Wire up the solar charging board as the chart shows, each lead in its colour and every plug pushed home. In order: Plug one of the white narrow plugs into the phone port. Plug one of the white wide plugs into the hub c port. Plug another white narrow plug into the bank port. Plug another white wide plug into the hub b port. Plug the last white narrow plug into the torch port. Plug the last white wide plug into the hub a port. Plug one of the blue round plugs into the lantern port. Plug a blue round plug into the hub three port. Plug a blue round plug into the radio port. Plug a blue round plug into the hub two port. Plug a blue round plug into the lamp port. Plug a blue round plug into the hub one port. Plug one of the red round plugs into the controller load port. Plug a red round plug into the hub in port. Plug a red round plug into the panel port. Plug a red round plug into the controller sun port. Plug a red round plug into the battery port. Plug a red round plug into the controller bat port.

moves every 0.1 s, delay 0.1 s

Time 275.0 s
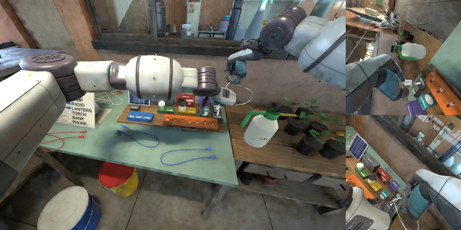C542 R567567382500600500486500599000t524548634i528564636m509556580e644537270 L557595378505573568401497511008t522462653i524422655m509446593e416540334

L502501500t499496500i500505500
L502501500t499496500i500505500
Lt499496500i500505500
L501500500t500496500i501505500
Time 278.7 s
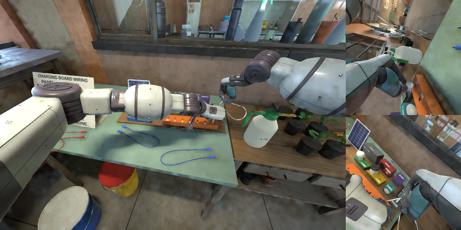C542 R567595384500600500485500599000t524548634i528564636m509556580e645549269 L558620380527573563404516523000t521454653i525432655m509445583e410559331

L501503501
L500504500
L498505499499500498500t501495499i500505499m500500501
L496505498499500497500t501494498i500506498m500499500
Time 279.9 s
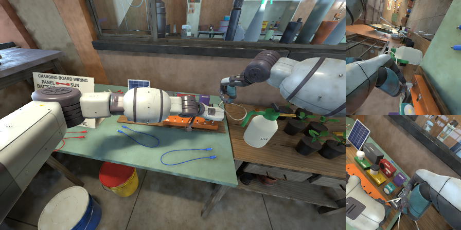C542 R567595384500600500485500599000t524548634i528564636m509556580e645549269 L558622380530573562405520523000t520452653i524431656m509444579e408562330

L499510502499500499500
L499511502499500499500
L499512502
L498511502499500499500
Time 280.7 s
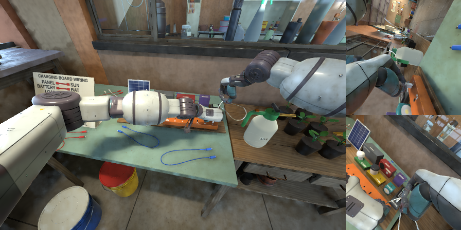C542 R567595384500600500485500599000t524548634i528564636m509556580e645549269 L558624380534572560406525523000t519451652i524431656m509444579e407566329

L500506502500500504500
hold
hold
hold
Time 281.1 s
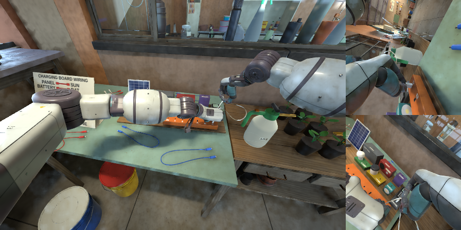C542 R567595384500600500485500599000t524548634i528564636m509556580e645549269 L558624380532573561405522523000t519451652i524431656m509444579e408564329

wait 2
L500504501
L500502501
L500501502
hold
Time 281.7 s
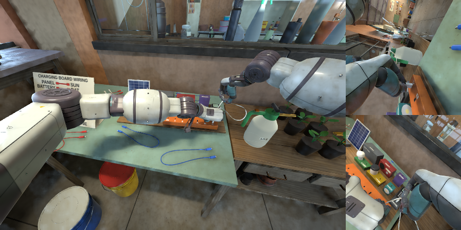C542 R567595384500600500485500599000t524548634i528564636m509556580e645549269 L558623380532573560405522523000t520451652i524431656m509444579e408563329

L500502501
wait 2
Lt503494498i502509497m500501503
Lt502505500i500498499m500502508
Lt502512501i499487500m500500510
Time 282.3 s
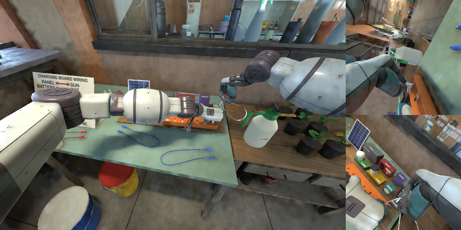C542 R567595384500600500485500599000t524548634i528564636m509556580e645549269 L558623380531573560405522523000t520452653i524431656m509445580e408563329

Lt501513501i498488500m500499509
Li499490500m500500507
Lt500504500i499498499
hold
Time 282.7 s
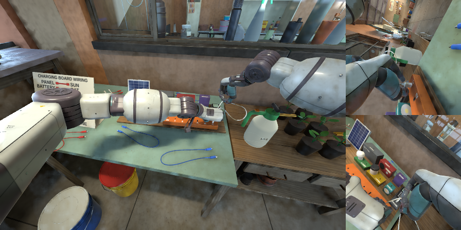C542 R567595384500600500485500599000t524548634i528564636m509556580e645549269 L558624380531573560405522523011t521464653i523419655m509445591e408563329

Lt500499500i500501500
hold
R501501501 L499499499
R505503502 L496495491e494500498
R511505505 L493491482e487503495
R516507507 L491488475e483505493
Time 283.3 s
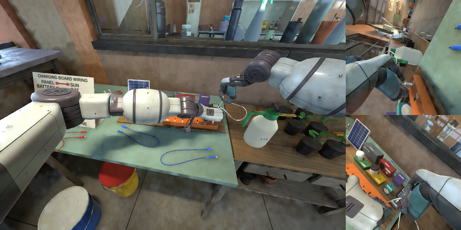C542 R567595384500600500485500599000t524548634i528564636m509556580e645549269 L557623379531573560405522523011t521464653i523420655m509446593e407563329

R518508508 L490487472e483503493
R518509508 L490487473e483502493
R518509508 L491489476e486501494
R517508507 L493491480e489501495
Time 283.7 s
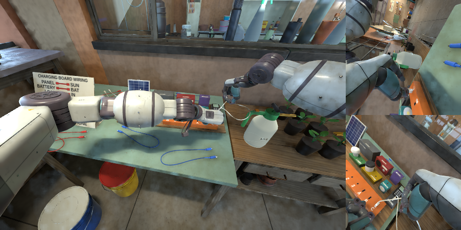C542 R574598388500600500485500599000t524548634i528564636m509556580e645550267 L553618368531573561405522523011t521464653i523420655m509446593e400565326

R515506506 L494492485e493499497
R512505505 L497496491
R510504504 L499499496
R506501503
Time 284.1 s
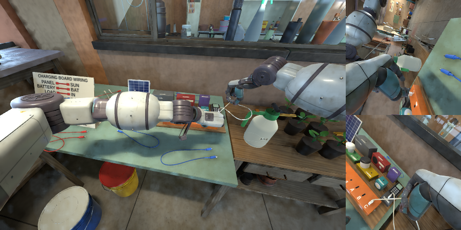C542 R580601390500600500485500599000t524548634i528564636m509556580e646551266 L550615362531573561405522523011t521464653i523420655m509446593e396565325

hold
hold
hold
Rt500503499i500498499m500500501 L488495496
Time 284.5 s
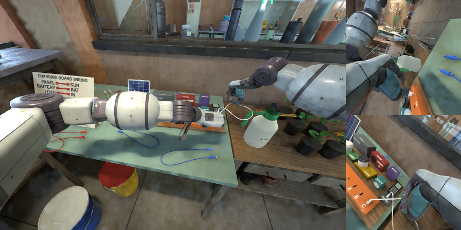C542 R582602390500600500485500599000t524548634i528564636m509556580e646551266 L550615362531573560405522523011t521464653i523420655m509446593e396565325

Rt499490506i497512506m500499506 L474491492
Rt497475510i495528510m500497507 L461486489501499501500
Rt498470510i495529510m500499507 L456484486502498501500
Rt499478505i496523504m500501508 L452482485502497501500
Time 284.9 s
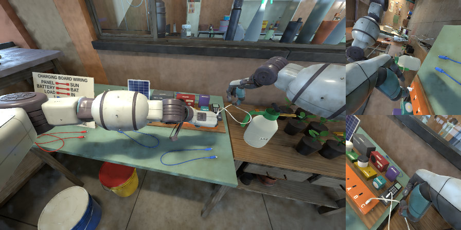C542 R582602391500600500485500599015t522533642i524583644m509553586e646551266 L539611358530573562405521522011t521464653i523420655m509446593e387562321

Rm500501506 L451483484501497502500e456482474
Ri499505500 L451481485501497502500e456478472
L451478487502497502500e458476470
Rm500500501 L453473490502497502500
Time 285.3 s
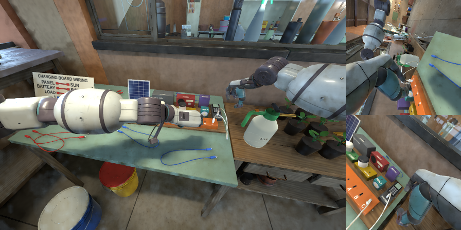C542 R582602391500600500485500599039t522517645i522599646m509554592e646551266 L519603353527571565404519519011t521464653i523420655m509446593e369556311

L457467494502497502500
L462461499501496503500
L465459502501496503500
L469458504501497502500
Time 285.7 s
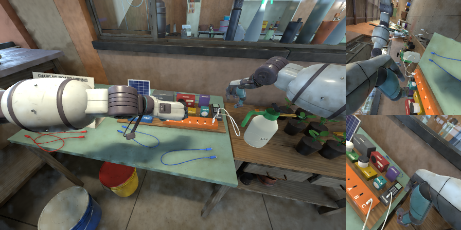C542 R582602391500600500485500599039t522517645i522599646m509554593e646551266 L500587351521570568402515514011t521464653i523420655m509446593e352543296

R500499500 L472461505502497502500
R500490500 L476465505e486479481
R500479500e501488500 L479470504501498502500e487482484
R500469501 L483475503501498501500e491485486
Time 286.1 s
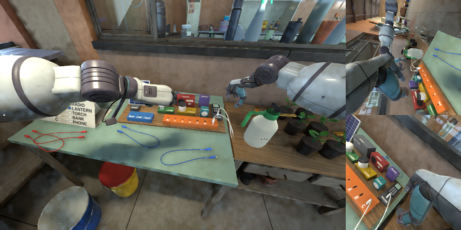C542 R582598390500600500485500599039t522517645i522599646m509554593e646549266 L489572353517569570402513511011t521464653i523420655m509446593e345534288

R500463500 L486480502501498501500e493491489
R500460500 L492489501
R500459500
R500458501
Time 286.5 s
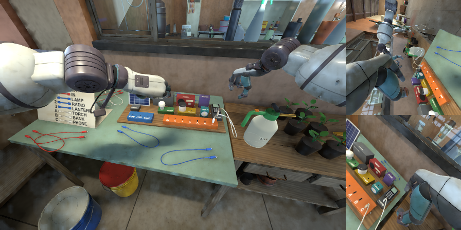C542 R582582391500600500485499599039t522517645i522599646m509554593e646543267 L485567354516568571401512510011t521464653i523420655m509446593e343532285

R500458501
R500461500e496482506
R500464500e497482504 L499500500
R500467500
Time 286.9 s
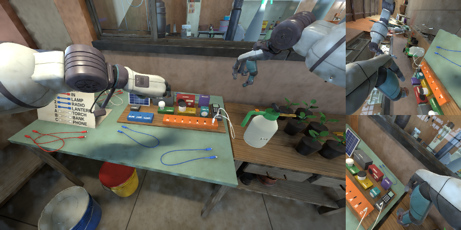C542 R581566391500600500485500599039t522517645i522599646m509554593e645537269 L485567354516568571401512510011t521464653i523420655m509446593e343532285

R500472500
R500478501
R500482501
R500490500
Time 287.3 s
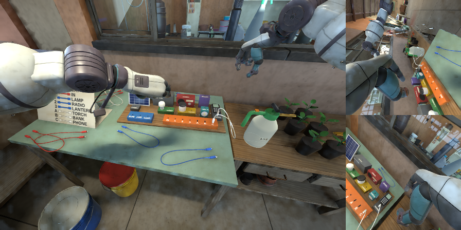C542 R581557391500600500485500599039t522517645i522599646m509554593e644534270 L485567354515568571401512510011t521464653i523420655m509446593e343532285

R500496500
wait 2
B501501501
B504505505
B507511512
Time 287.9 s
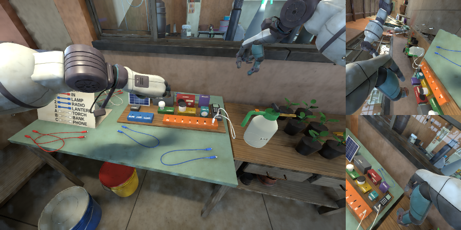C542 R581555391500600500485500599039t522517645i522599646m509554593e644533271 L485567354515568571401512510011t521464653i523420655m509446593e343532285

B511518518
B515524524
B519529529
B521532533
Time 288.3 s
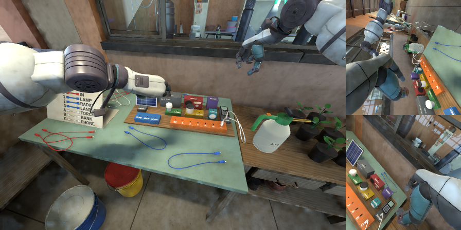C542 R581555391500600500485499599039t522517645i522599646m509554593e643533271 L485567354515568571401512510011t521464653i523420655m509446593e343532285

B523535536
B524537538
B525539540
B525540540
